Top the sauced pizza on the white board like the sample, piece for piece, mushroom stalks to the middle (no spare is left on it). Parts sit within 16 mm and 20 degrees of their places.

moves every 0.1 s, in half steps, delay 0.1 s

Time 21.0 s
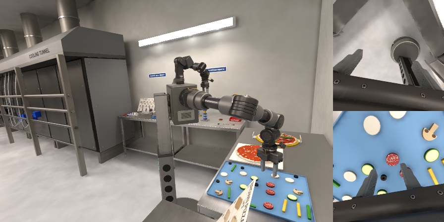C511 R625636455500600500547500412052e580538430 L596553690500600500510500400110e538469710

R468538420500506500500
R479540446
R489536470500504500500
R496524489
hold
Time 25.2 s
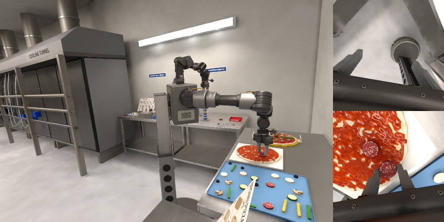C511 R650638516500600500543500410037e621540471 L597553690500600500510500400110e538468710

hold
hold
hold
R500500500
R500510500
R500524500
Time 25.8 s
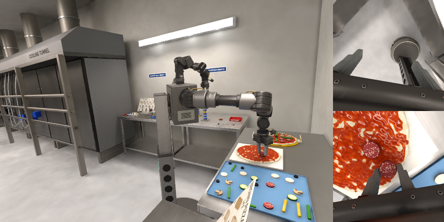C511 R650638517500600500543500410037e621541472 L596553690500600500510500400110e538468710

R498534501
R500536500
R500530500
R500518500
R500508500500500500509
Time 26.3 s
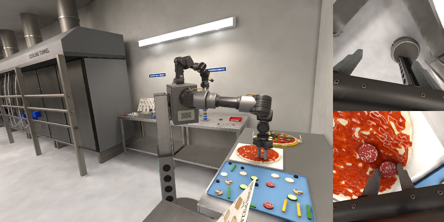C511 R650646517500600500543500410037e621546473 L597553690500600500510500400110e538468710

hold
hold
hold
hold
hold
R500482500
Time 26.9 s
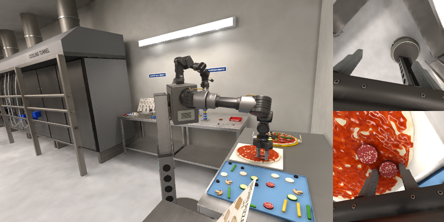C511 R650647517500600500543500410046e621546473 L597553690500600500510500400110e538468710

R496464495500500500506
R489450476500504500500
R480450450500508500500
R471460419500512500500
R462472399500514500500
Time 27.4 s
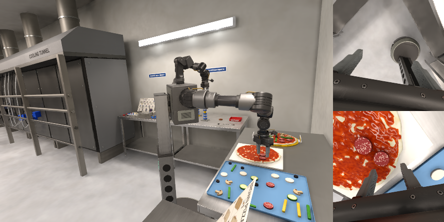C511 R648637510500600500540500408052e619541467 L597554690500600500510500400110e538468710

R458486387500516500500e435480411
R459492389500516500500
R460500391501516502500
R459506389501516502500
R459514389500516500500
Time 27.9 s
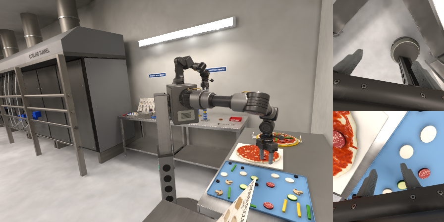C511 R637634482500600500527500404052e602537445 L596553690500600500510500400110e537469710

R460520393500516500500
R463530401498516501500
R468540414498514501500
R479544442500512500500
R488540466500510500500
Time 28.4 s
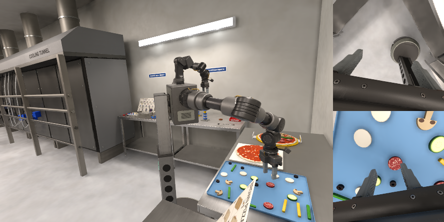C511 R628642457500600500513500401052e584540432 L596553690500600500510500400110e537469710

R495524487
hold
hold
hold
hold
R500518500
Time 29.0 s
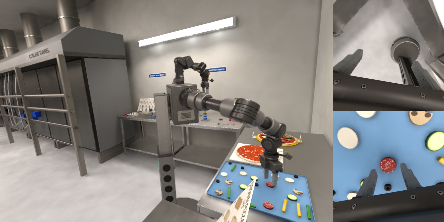C511 R627646454500600500510500401052e582542431 L596553690500600500510500400110e537468710

R500534500
R500532500
R500516500
hold
hold
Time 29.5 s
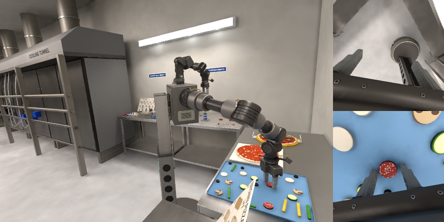C511 R627652454500600500510500401052e584544432 L597553690500600500510500400110e537468710

R500500500500500500485
hold
hold
hold
hold
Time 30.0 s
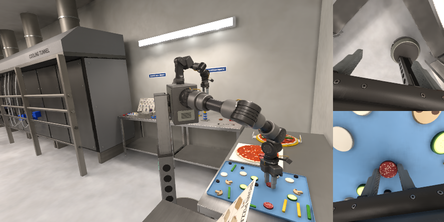C511 R627652454500600500510500401039e584545433 L597553690500600500510500400110e537468710

hold
R498482501
R501462504
R510444518e501472497
R521438535
R536442561
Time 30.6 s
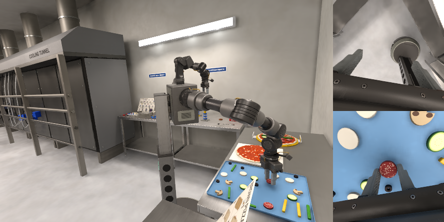C511 R627645455500600500510500401038e583542432 L596553690500600500510500400110e537469710

R550452582
R557466595
R557476596
R557484596
R560488598
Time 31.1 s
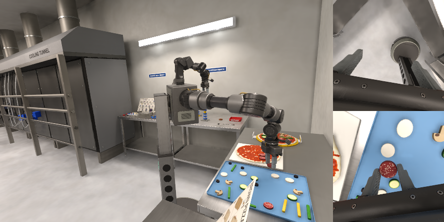C511 R639634475500600500510500401038e597538441 L597553690500600500510500400110e537469709

R558492598e575498580
R558496598e568498584
R561502600e566502591
R560508598e557506595
R556512593
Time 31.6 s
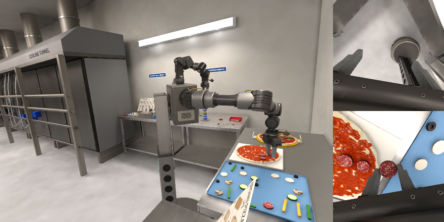C511 R655633500499600500510500401038e616537462 L596554690500600500510500400110e537469710

R548518581
R536524561
R524526538
R512518517
hold
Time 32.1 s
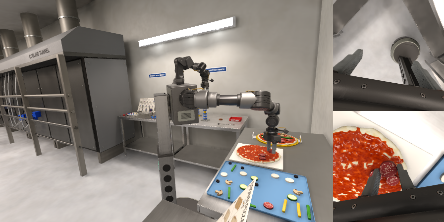C511 R666637519499600500510500401038e626542482 L597554690500600500510500400110e537469709

hold
hold
hold
R501516502
R500532500
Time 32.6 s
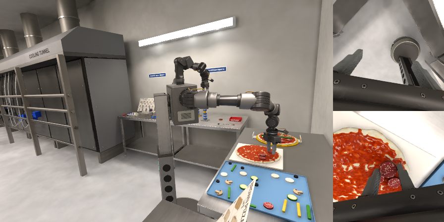C511 R667638519500600500510500401038e626542483 L596553690500600500510500400110e537469709

R500540500
R500532500
R500522500
R500512500499500498508
R500506500
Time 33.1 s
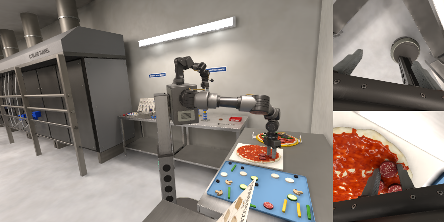C511 R667646519500600500510500401038e626547485 L597553690500600500510500400110e537469709

hold
hold
hold
hold
R500482500
R499464496500502500506
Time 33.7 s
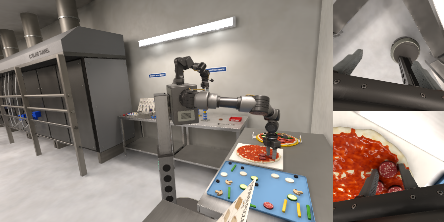C511 R667647519500600500510500401046e626548485 L597553690500600500510500400110e537469709

R496452476500508500500
R491454450500516500500
R488462424500524500500
R483476404501528502500
R482488394501532502500
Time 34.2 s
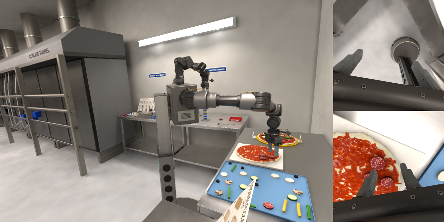C511 R665637511501600499500499400052e623542475 L596554690500600500510500400110e537469709

R482496394500532500500
R482500394500532500500
R481506398500532500500e460498442
R482512396500532500500
R483518398500532500500
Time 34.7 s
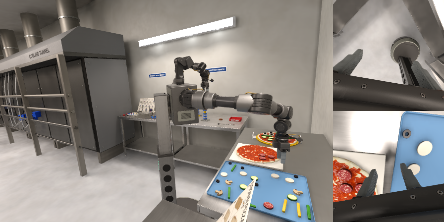C511 R661636484500600500472500404052e612541457 L596553690500600500510500400110e537469710

R484528406500532500500
R487536420500530500500
R491540444500524500500
R495536468500518500500
R498522488
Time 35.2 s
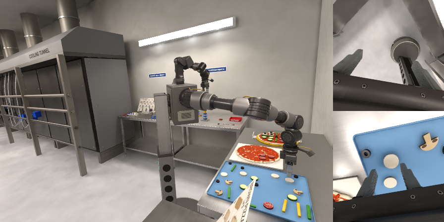C511 R657643461500600501447500415052e605545449 L596553690500600500510500400110e537469710

R499510498498504501500
hold
hold
R499498498
hold
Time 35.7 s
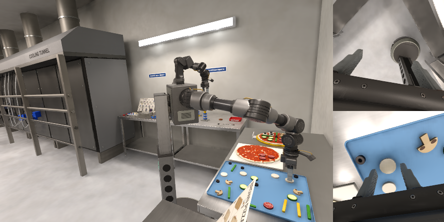C511 R657646460500600500443500417052e605547449 L596553690500600500510500400110e537469710

hold
R500498500
hold
hold
hold
R500518500
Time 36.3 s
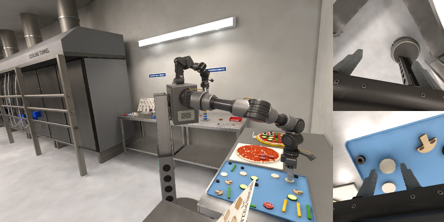C511 R657646460500600500444500417052e605547449 L596553690500600500510500400110e537469710

R499534503
R499532503
R501516502
hold
hold
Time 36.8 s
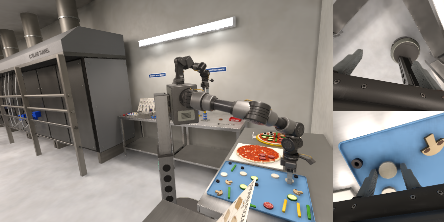C511 R657651460500600500444500417052e606550451 L597553690500600500510500400110e537469710

R500500500499500498486
hold
hold
hold
hold
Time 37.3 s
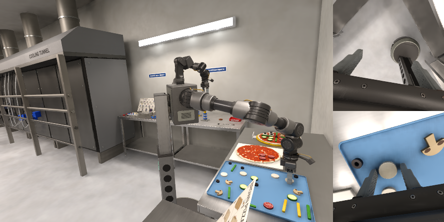C511 R657651460500600500444500417052e605550451 L597553690500600500510500400110e537469710

hold
hold
hold
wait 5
R501502502
hold
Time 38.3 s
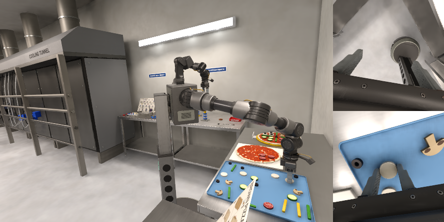C511 R657651460500600500444500417038e605550451 L596553690500600500510500400110e537469710

hold
hold
R498484501
R499464503
R498446518500506500500
R497440539500514500500
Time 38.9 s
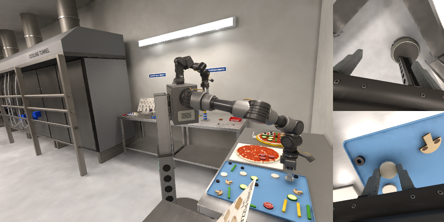C511 R657647461500600499443500418038e605548450 L597553690500600500510500400110e537469710

R495446570501520502500e511470507
R494456591501524502500
R494468602500526500500
R495474606500526500500
R493482606501526502500
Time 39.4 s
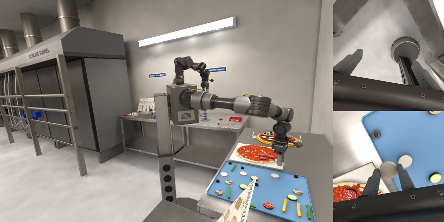C511 R655635481501600499428500430038e607542451 L597553690500600500510500400110e537469709

R493486606501528502500e539484552
R491490607500528500500e541486556
R494490608502526499500e540486558
R492496609502526499500e540492564
R493496606500528500500e541490575
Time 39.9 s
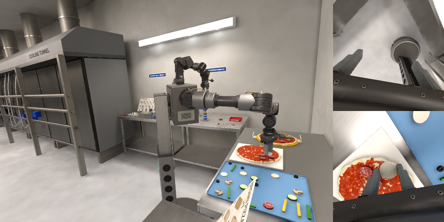C511 R654632508500600500414500449038e617540464 L596554690500600500510500400110e537469710

R493500606500528500500e538500578
R493502606500526500500e536496583
R493506606500526500500e533500588
R493506606500528500500e527506588
R493512600503528501500e524518585
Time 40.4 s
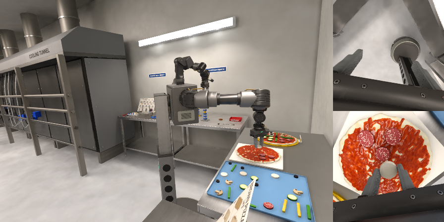C511 R652633536500600499404500471038e627539485 L597553690500600500510500400110e537469709

R494516591502526499500
R496522567500520500500
R496524544500514500500
R498516520500508500500
R498506507
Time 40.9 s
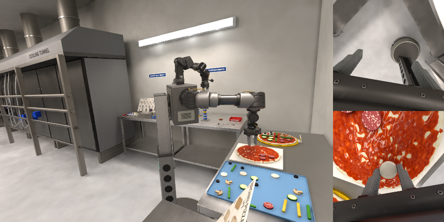C511 R651638554500600499401500489038e630544503 L597553690500600500510500400110e537469709

hold
R499500498502500499500
hold
hold
R500516500
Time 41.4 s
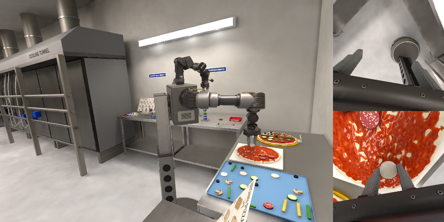C511 R651638554500600500401500490038e630545503 L596553690500600500510500400110e537469709

R500532500
R500538500
R500532500
R500522500
R500514500500500500508
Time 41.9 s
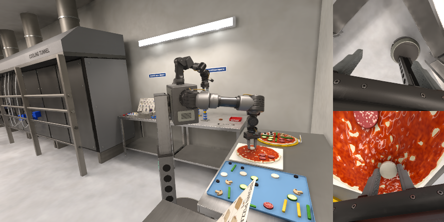C511 R651645554500600500401500490038e630549504 L597553690500600500510500400110e537469709

hold
hold
hold
hold
hold
R500482500
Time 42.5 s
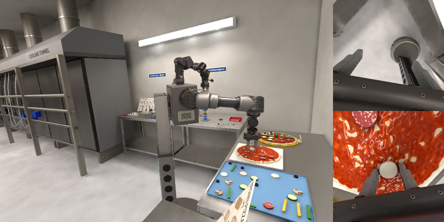C511 R651647554500600500401500490046e630551504 L597553690500600500510500400110e537469709

R499464496500500500506
R498452475
R495452451
R494458422
R493468401e484468412
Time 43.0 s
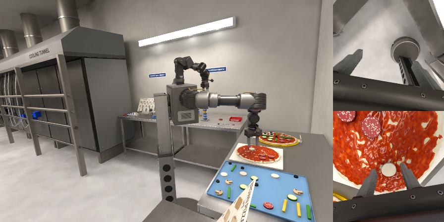C511 R651637548500600500401500490052e630545498 L596554690500600500510500400110e537469709

R492480393
R492486393
R492494393
R492496393
R492500393
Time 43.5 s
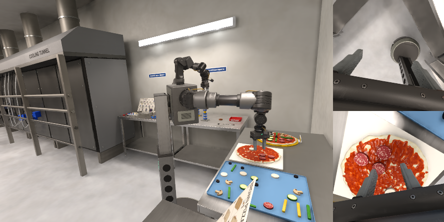C511 R648633521500600500401500490052e622540474 L596553690500600500510500400110e537469709

R493504390e454492423
R491510391e451494428
R492512393e451496434
R492518393
R493522396
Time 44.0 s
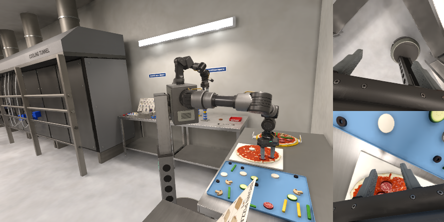C511 R646635493500600500401500490052e610539455 L596553690500600500510500400110e537469710

R492534405
R494540417
R495542444
R498540469
R498524488
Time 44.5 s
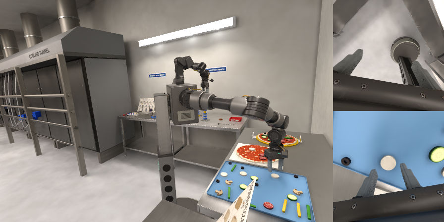C511 R645644472500600500401500490052e601542445 L596553690500600500510500400110e537469710

R501508497
hold
hold
hold
R499506504
R501512508
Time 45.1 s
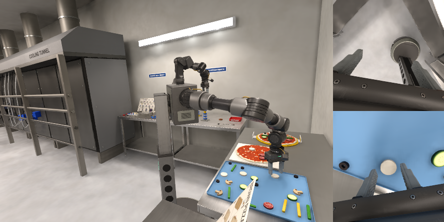C511 R645646471500600500401500490052e601544445 L596553690500600500510500400110e537469710

R502520506
R503524501
R500522500
R498514501
hold
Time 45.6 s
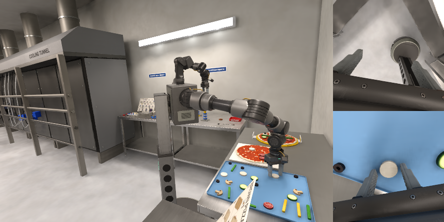C511 R645651472500600500400500490052e602547446 L597553690500600500510500400110e537469710

hold
R500500500500500500486
hold
R500500500
hold
hold
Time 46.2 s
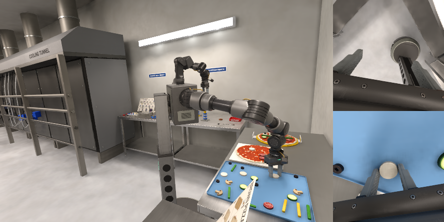C511 R645652472500600500400500490039e602547447 L597553690500600500510500400110e537469710

hold
R500482500
R501464504
R502446518e504466499
R503442539
R509446567
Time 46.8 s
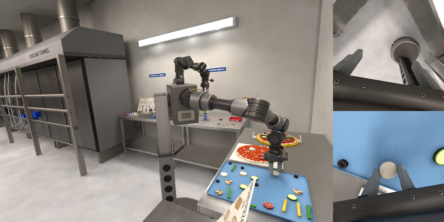C511 R645645474500600500401500490038e602544446 L597553690500600500510500400110e537469710

R512458589
R514468601
R513476604
R511482604
R511486604e551494571
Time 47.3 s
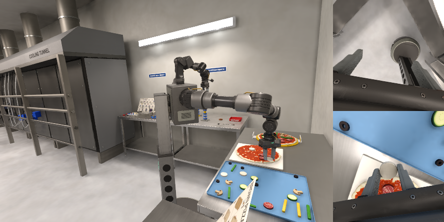C511 R648635496500600500400500490038e611540456 L597553690500600500510500400110e537469710

R512488606e551494579
R514490607e546498581
R514494605e543502585
R512500606e537508587
R512498606e534506592
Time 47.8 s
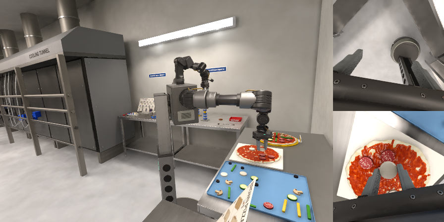C511 R651632523500600500400500490038e623539476 L596554690500600500510500400110e537469710

R512502606e529506596
R512504606e524498600
R511510604e519492603
R511512598
R512516589
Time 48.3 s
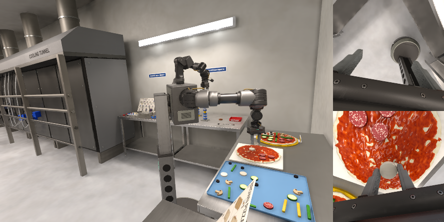C511 R655633550500600500400500490038e630539501 L597553690500600500510500400110e538468710

R509520567
R506524542
R502518518
hold
hold
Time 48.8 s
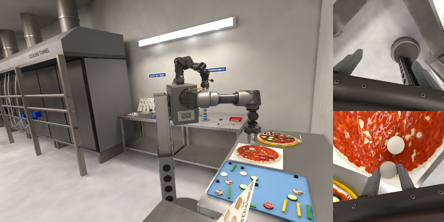C511 R657638565500600500400500490038e631543517 L597553690500600500510500400110e537469710

hold
hold
R500516500
R500532500
R500540500
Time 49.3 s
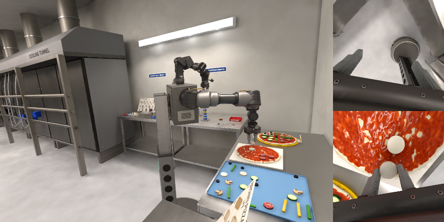C511 R657639565500600500401500490038e631544517 L596553690500600500510500400110e537469710

R502532499
R499522498
R500512500500500500508
hold
hold
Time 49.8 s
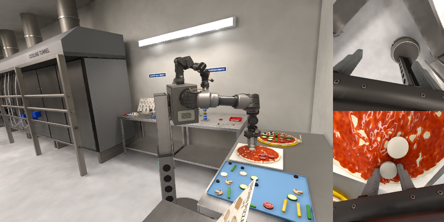C511 R657647565500600500401500490038e630549519 L597553690500600500510500400110e537469710

hold
hold
hold
R499484498
R496466495500500500506
R486452479
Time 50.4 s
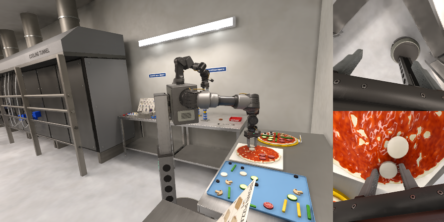C511 R657646565500600500401500490046e631549518 L597553690500600500510500400110e537469710

R471450455e503458437
R456458431
R444470414
R440482407
R439488405
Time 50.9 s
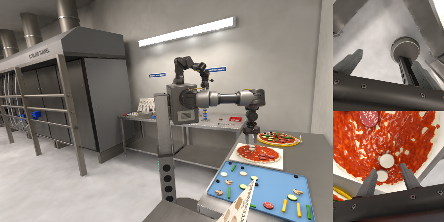C511 R649635553500600500400500490052e630540501 L596553690500600500510500400110e537469710

R439492405
R440494407
R439498405e462494405
R439500405e457494409
R439504405e451498409
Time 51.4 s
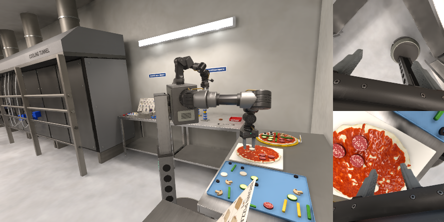C511 R633633529500600500401500490052e623539475 L597553690500600500510500400110e537469710

R439506405e442504408
R440510407e436506408
R440512407e428508411
R440520407e423508413
R443522410
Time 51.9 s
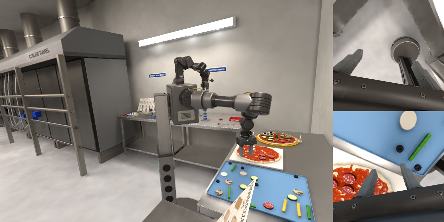C511 R617635504500600500401500490052e607540451 L596554690500600500510500400110e537469710

R445532416
R451538428
R468540450
R481538471
R493524487
